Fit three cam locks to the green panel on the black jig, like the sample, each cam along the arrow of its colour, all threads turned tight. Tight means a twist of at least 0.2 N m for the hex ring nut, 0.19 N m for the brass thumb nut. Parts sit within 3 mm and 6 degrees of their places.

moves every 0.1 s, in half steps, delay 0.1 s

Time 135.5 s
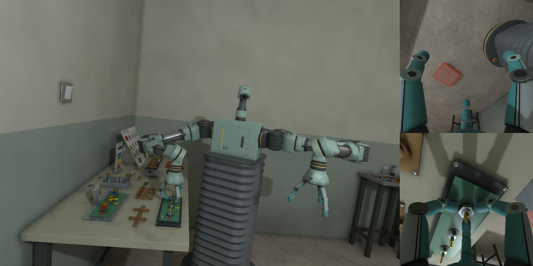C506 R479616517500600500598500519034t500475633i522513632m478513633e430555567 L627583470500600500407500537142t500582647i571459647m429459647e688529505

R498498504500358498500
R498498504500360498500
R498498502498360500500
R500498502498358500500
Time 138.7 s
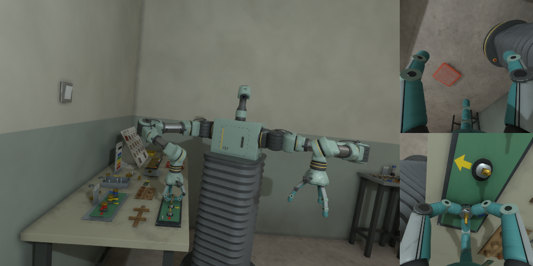C506 R479616517500600500403500525019t500482632i514510632m483508632e429533560 L627583470500600500407499537142t500582647i571459647m429459647e688529505

R500496504500640502500
R500496504500640502500
R500496504500638502500
R500498504498638500500
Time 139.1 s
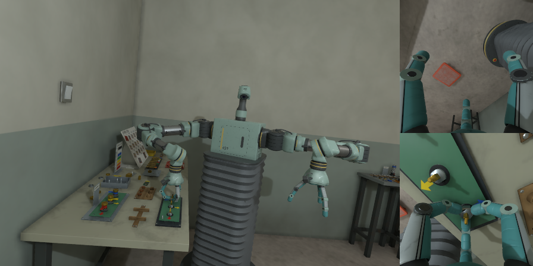C506 R479616517500600500456500590019t500482632i514510632m483508632e428540563 L627583470500600500407499537142t500582647i571459647m429459647e688529505

R500498502500640500500e503534508
R500498502500640500500i478484478m527488477
R500496502500640502500
R500496502500634502500
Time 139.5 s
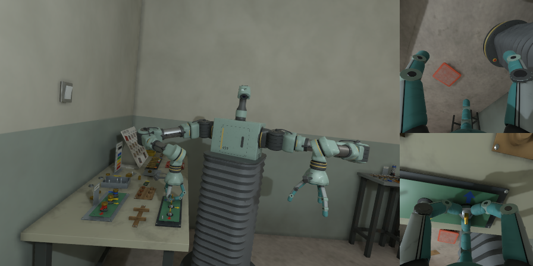C506 R479616517500600500538500592019t500483632i514510632m484509632e428547565 L627583470500600500407500537142t500582647i571459647m429459647e688528505

R500496502500608500500
R500498502500578500500
R500498502500554500500
R500498502500546500500
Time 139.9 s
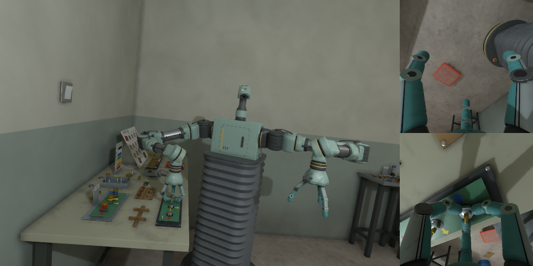C506 R479616517500600500585500552019t500483632i515510632m484509632e429553567 L627583470500600500407500537142t500582647i571459647m429459647e688528505

R500496502500546500500
R500498502500546500500
R500498502500546500500
R500498502500546500500
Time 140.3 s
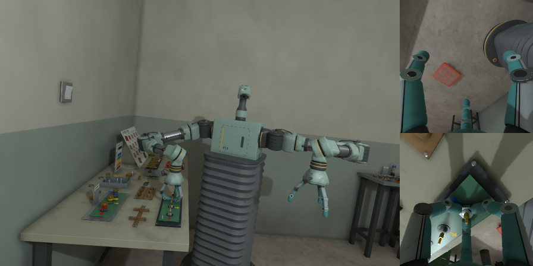C506 R479616517500600500596500527020t500482632i516509632m485510632e430555567 L627583470500600500407499537142t500582647i571459647m429459647e688528505

R500498504500546500500
R500498504500546500500i475484476m526488477
R500498504500546500500
R500498504500544500500
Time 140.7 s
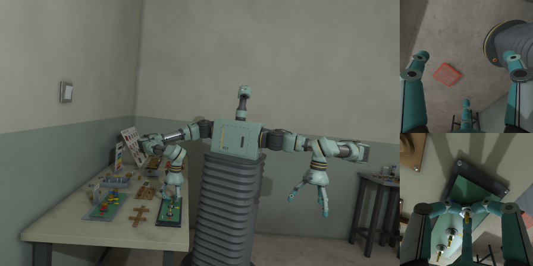C506 R479616517500600500600500500021t500482633i518508633m486511632e430558568 L627583470500600500407499537142t500582647i571459647m429459647e688528505

R500498504500532500500
Rt500520484i472487475m522484477
hold
Ri470489475m520483479
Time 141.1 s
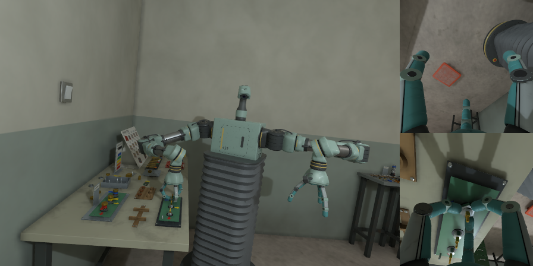C506 R479616516500600500599500483022t500482633i520507633m489513632e431559568 L627583470500600500407499537142t500582647i571459647m429459647e688528505

hold
R501500506500504500500
R501500506500512500500
R501500506500524500500i470490474m520482479
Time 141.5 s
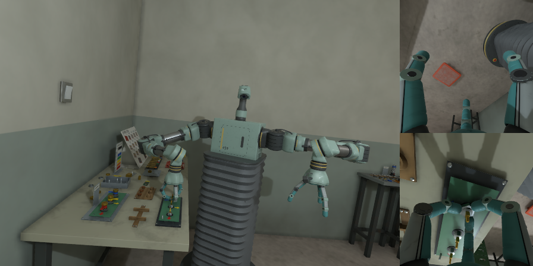C506 R479616517500600500598500483022t500482633i520507633m489513632e431559568 L627583470500600500407499537142t500582647i571459647m429459647e688528505

R501500506500532500500
R501500506500536500500
R501500506500536500500i469490474m519481479
R501500506500534500500
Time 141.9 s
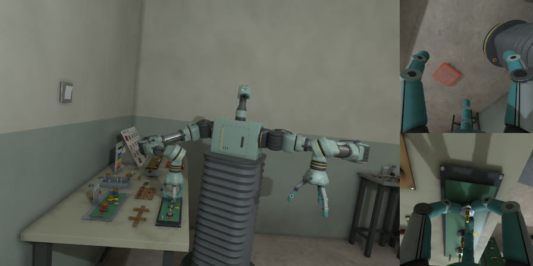C506 R479616517500600500594500465022t500482633i520507633m489513632e431561568 L627583470500600500407500537142t500582647i571459647m429459647e688528505

R501500506500524500500
Ri469491474m519480479
hold
hold
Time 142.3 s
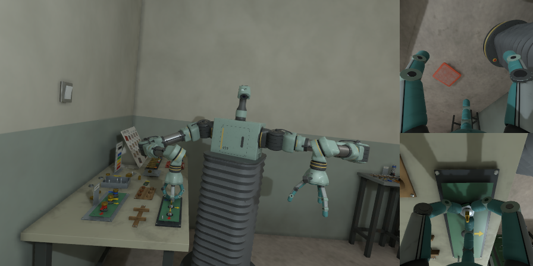C506 R479616517500600500589500455022t500482633i520507633m489513632e432562569 L627583470500600500407500537142t500582647i571459647m429459647e688528505

Ri468492473m518479479
hold
hold
Rt500511492i482493488m511490491
Rt500501500i499500500m501500500
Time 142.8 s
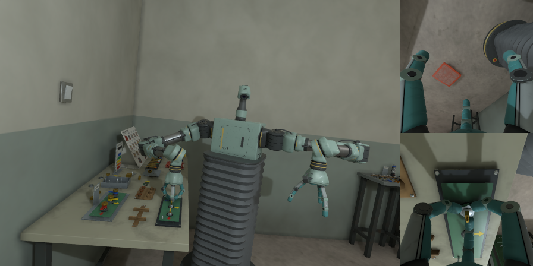C506 R479616517500600500589500455022t500482633i520507633m488513632e432562569 L627583470500600500407500537142t500582647i571459647m429459647e688528505

Rt500498500i501501500m499501500
Rt500497500i502502500m497501500
Rt500496500i504502500m496502500
Rt500493500i506504500m492503500
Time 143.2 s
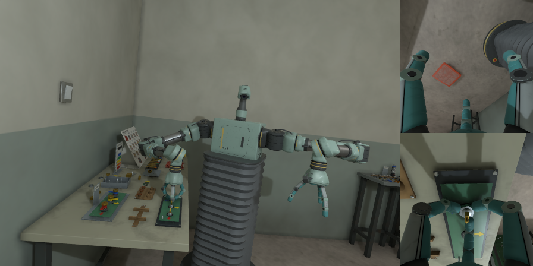C506 R479616517500600500589500453026t500479634i521508633m487514632e432562569 L627583470500600500407499537142t500582647i571459647m429459647e688528505

Rt500494499i502504499m491501500
Rt500497499m494499500
Rm497498500
Ri499501500m499498500
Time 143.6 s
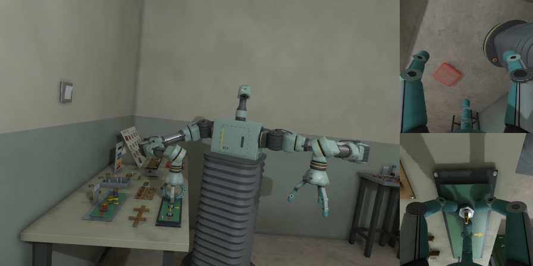C506 R479616517500600500589500453037t500473633i523512632m478515632e432562569 L627583470500600500407500537142t500582647i571459647m429459647e688528505

R500486502i499501500
R500466502
R493438505500502500500
R483410510500504500500
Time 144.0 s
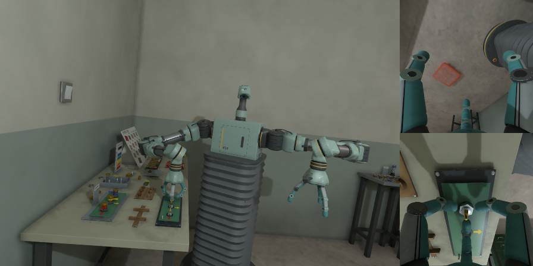C506 R479613517500600500589500454036t500474633i523513632m478513632e431561568 L627583470500600500407500537142t500582647i571459647m429459647e688528505

R453410525500508500500
R417436545500512502500
R383470562500516502500
R368492570500518502500
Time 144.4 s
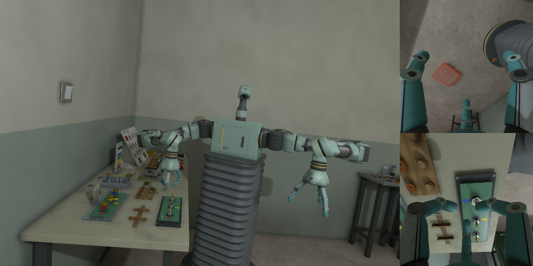C506 R470600522499600500586501449036t500474633i523513632m478513632e427552573 L627583470499600500407499537142t500582647i571459647m429459647e688528505

R364498570500518500500
R364498570500518502500
R366498568500518502500
R366498568500518504500
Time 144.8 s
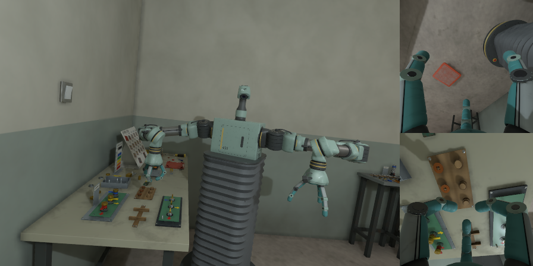C506 R446599534499600500580501440036t500474633i523513632m478513632e422546597 L626583470500600500407500537142t500582647i571459647m429459647e688528505

R366498568500518502500
R366498570500518502500
R366498570500518502500
R366498570500518504500
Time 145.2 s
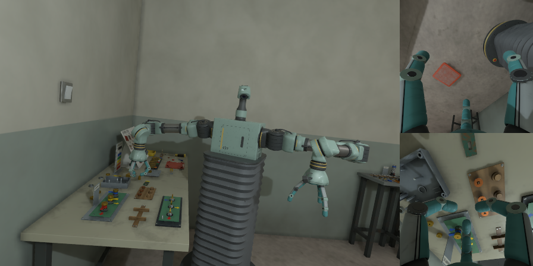C506 R422599547498600500572501431036t500474633i523513632m478513632e422540616 L627583470500600500407500537142t500582647i571459647m429459647e688528505

R366498568500518504500
R368498568498518504500
R368496568498518502500
R368496570500518502500
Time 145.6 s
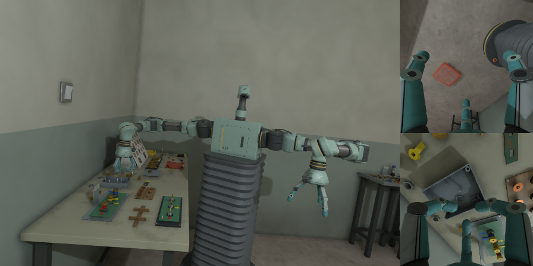C506 R398600559497600500564502423036t500474633i523513632m478513632e424535625 L626583470500600500407500537142t500582647i571459647m429459647e688528505

R368498568500518502500
R368498568500518504500
R381514561500516504500
R404540550500514504500
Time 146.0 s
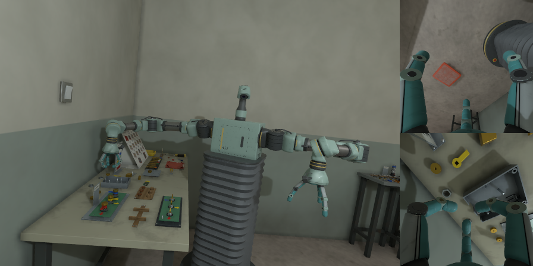C506 R374600572496600500555502417036t500474633i523513632m478513632e424535625 L626583470500600500407500537142t500582647i571459647m429459647e688528505

R438556532500510502500
R470556515500506502500
R491538505
R502518500500502502500
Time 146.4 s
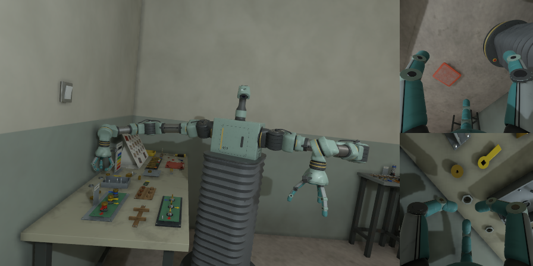C506 R363609577496600500550502414036t500474633i523513632m478513632e423540618 L626583470500600500407500537142t500582647i571459647m429459647e688528505

hold
hold
hold
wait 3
R504494500
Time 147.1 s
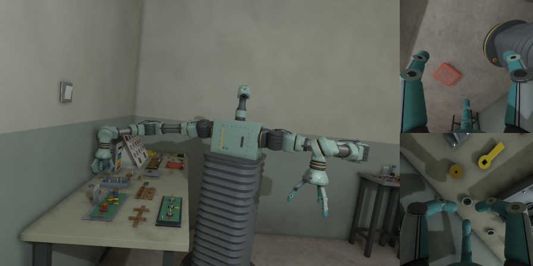C506 R363611577495600500550502413036t500474633i523513632m478513632e423541618 L626583470500600500407500537142t500582647i571459647m429459647e688528505

hold
hold
hold
R502512500
R502528498
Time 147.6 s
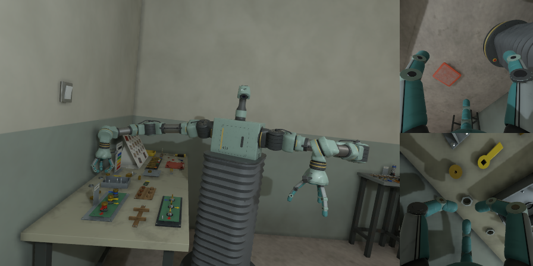C506 R363610577495600500550502413036t500474633i523513632m478513632e423540618 L626583470500600500407500537142t500582647i571459647m429459647e688528505

R502544498
R502548500
R502540502
R502530502
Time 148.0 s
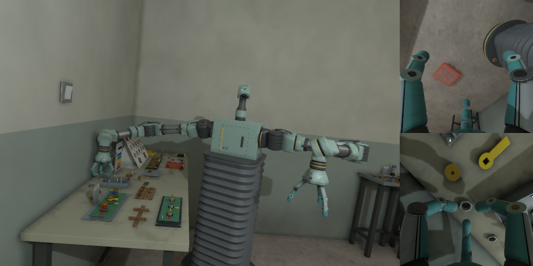C506 R363617577495600500550502413036t500474633i523513632m478513632e423543617 L626583470500600500407500537142t500582647i571459647m429459647e688528505

R502514502500500502500
R502504500
hold
hold
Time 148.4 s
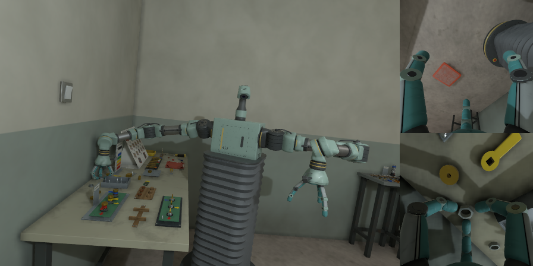C506 R363621577495600500550502413036t500474633i522513632m478513632e423545616 L626583470500600500407500537142t500582647i571459647m429459647e688528505

Ri500501501
Rt500504500i497499501m503498500
Rt500505500i496498501m504497500
Rt500505500m504497500
Rt500504500i496498500m504497500
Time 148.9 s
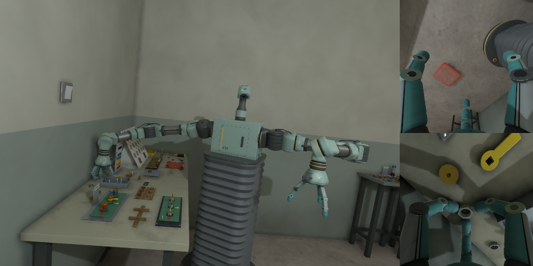C506 R363621577495600500550502413031t500477633i521512632m480512633e423545616 L626583470500600500407500537142t500582647i571459647m429459647e688528505

Rt500503500i496498500m504498500
Rt500503500i496498500m504498500
Rt500499500i496498500m501500500
Rt500500499i498499499m502499498
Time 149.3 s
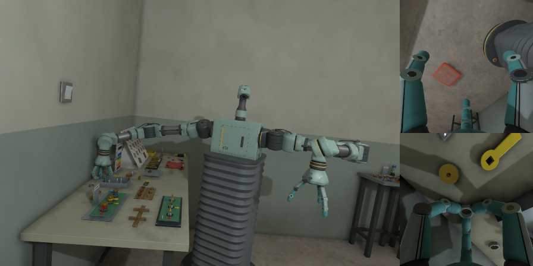C506 R363621577495600500550502413023t500480633i517510632m483510633e423545616 L626583470500600500407500537142t500582647i571459647m429459647e688528505

Rt500503498i496498497m505497497
Rt500505497i495497496m506496496
R502494502t500503498i496498497m505497497
R502478502i497498498
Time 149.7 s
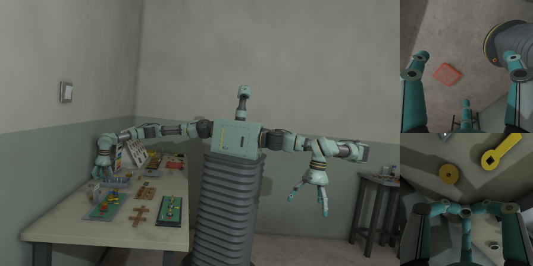C506 R363621577495600500550502413021t500481632i516509632m484509632e423545616 L626583470500600500407500537142t500582647i571459647m429459647e688528505

R502454502
R502418500500496500500
R510392497500490500500i496498498
R539396478502470498500
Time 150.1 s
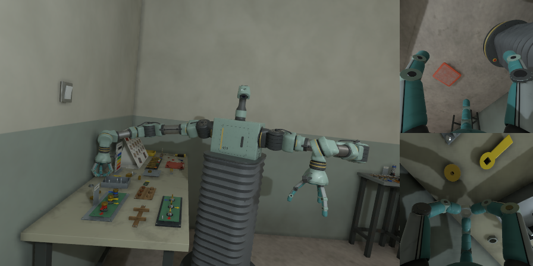C506 R363615577495600500550502414021t500480632i516509632m484509632e423542618 L626583470500600500407500537142t500582647i571459647m429459647e688528505

R573420456502450498500
R606456433502434496500t500503498m505497497
R621480425502428496500t500504498i495497497m506497497
R627494421502426496500m506496496
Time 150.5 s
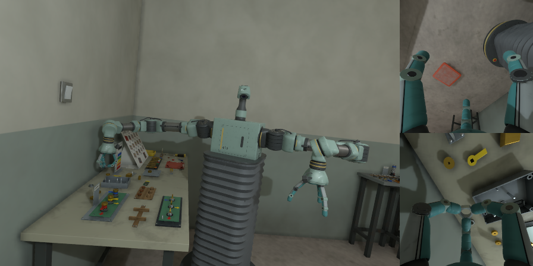C506 R373600570495600499570503429021t500480632i516509632m484509632e423536622 L626583470500600500407500537142t500582647i571459647m429459647e688528505

R629500420502426496500
R629500420500426496500e493506471
R627498419500426496500
R627496419498426498500
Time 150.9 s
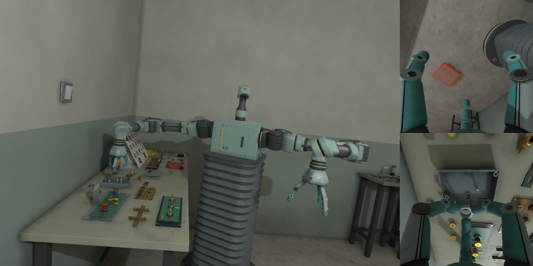C506 R396599555497600500595503468021t500481632i516509632m484508632e423537621 L626583470500600500407500537142t500582647i571459647m429459647e688529505

R627498419500426498500
R627498419500426498500
R627498419500426496500
R625496419498426496500
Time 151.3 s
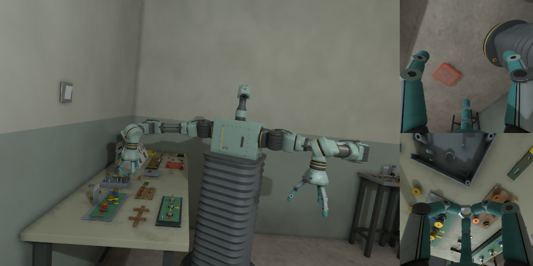C506 R418599540498600499599502513021t500481632i516509632m484508632e421539611 L626583470500600500407500537142t500582647i571459647m429459647e688528505

R627498421498426496500
R625496421498428498500
R627498421498426498500
R625498419496426498500
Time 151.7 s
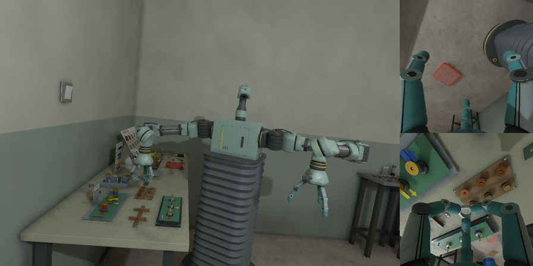C506 R440599525501600498583500556021t500481632i516509632m484508632e421544594 L626583470500600500407500537142t500582647i571459647m429459647e688528505

R625498419496426498500
R625498421496428498500i495496496
R623500423496430500500
R608510433496436500500
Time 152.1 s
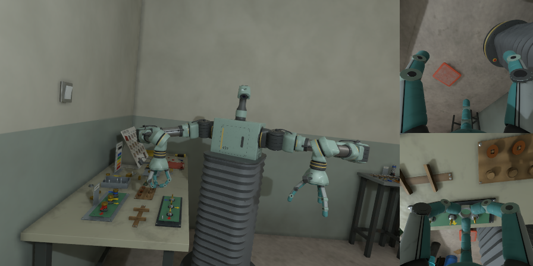C506 R463599510503600498550501587021t500481632i516509632m484508632e426546572 L627583470500600500407500537142t500582647i571459647m429459647e688528505

R588524445496448500500
R554534468498466498500
R526536487498482498500
R504524500498492498500 L498496504
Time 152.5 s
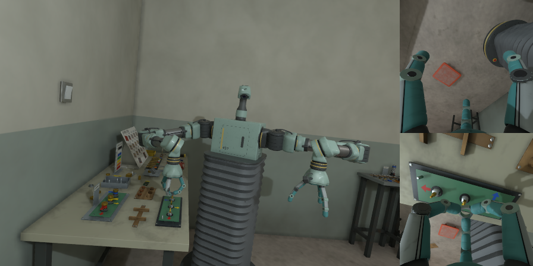C506 R480603499504600497518502598021t500481632i516508631m484508632e433547556 L627583470500600500407499537142t500582647i571459647m429459647e688528505

hold
hold
hold
hold
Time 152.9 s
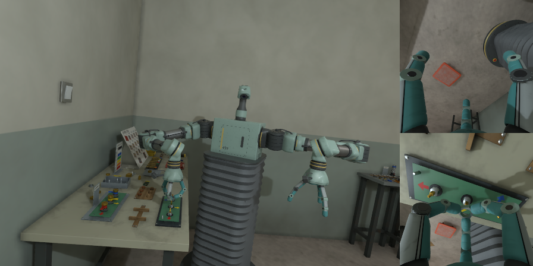C506 R480606499505600497514502599021t500481632i516508631m484508632e434550556 L627583470500600500407500537142t500582647i571459647m429459647e688528505

hold
hold
R496498504
hold
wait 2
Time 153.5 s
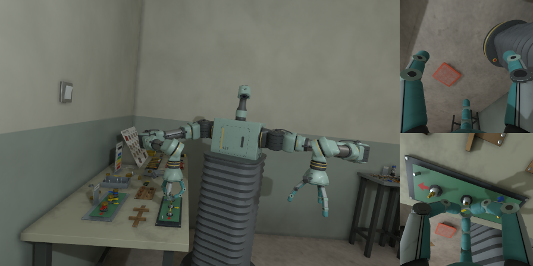C506 R480606499505600497514502599021t500481632i516508631m484508632e433549556 L627583470500600500407500537142t500582647i571459647m429459647e688528505

R502514504
R502530504
R502540504
R500536502
R500530502
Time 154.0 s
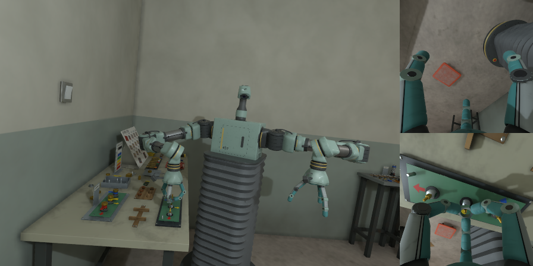C506 R480611499505600497514502599021t500481632i516508631m484508632e434552556 L627583470500600500407499537142t500582647i571459647m429459647e688528505

R500522502
R500514502
hold
hold
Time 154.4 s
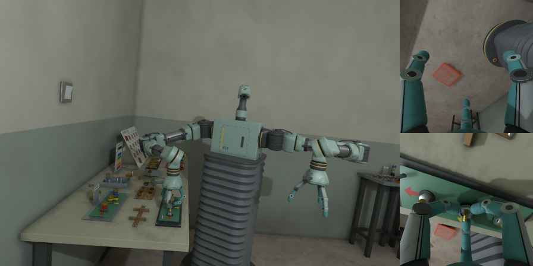C506 R480615499505600497514502599020t500481632i516508631m484508631e434555557 L627583470500600500407499537142t500582647i571459647m429459647e688528505

hold
Rt500502499i498498499m503498499
Rt500501500i499500500m501500500
Rt500498500i501501500m499501500
Rt500497500i503501500m498501500
Rt500496500i504502500m497502500
Rt500495500i505503500m495503500
Rt500497500i504503501
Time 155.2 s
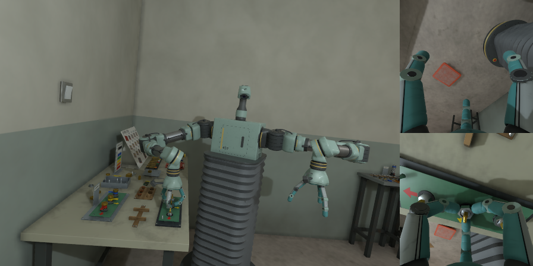C506 R480616499505600497514502599026t500477632i518509631m482510632e435555557 L627583470500600500407499537142t500582647i571459647m429459647e688528505

hold
Rm499501501
Rt500500501
R500496502500490502500
R500496502500470502500m500501500
